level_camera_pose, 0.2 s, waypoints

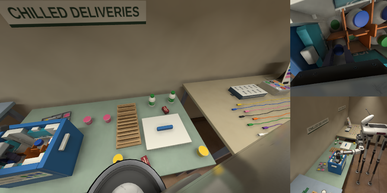R -610 515 118, 0 100 -1, 99 1 16, 31. Base. Camera 660, 0 70 72, 100 0 0
R347629280500600499599501516031 B500500500

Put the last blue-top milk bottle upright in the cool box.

R347629279500600499599500516046
